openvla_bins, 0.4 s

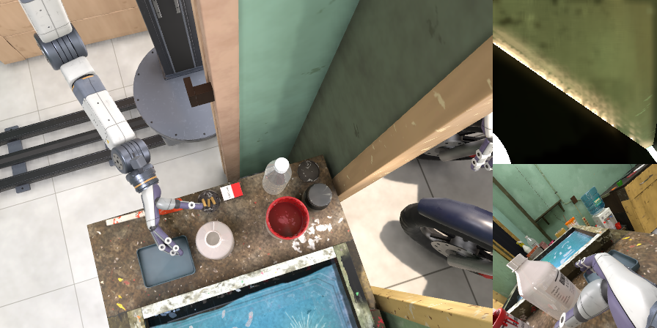R -139 154 994, 89 42 18, -38 90 -22, 96, tips 15 -12 123, 21 106 124, 4 106 125, -13 107 122, -28 104 102. L 379 -53 719, -1 23 97, -30 -93 21, 96, tips 15 12 123, 21 -106 124, 4 -106 125, -13 -107 122, -28 -104 102. Camera 1092, 1 -23 -97

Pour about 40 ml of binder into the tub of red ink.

131 129 129 128 128 128 255 128 128 128 128 128 128 128 128 128 128 128 128 128 128 128 128 128 128 128 128 128 255 128 128 128 128 128 128 128 128 128 128 128 128 128 128 128
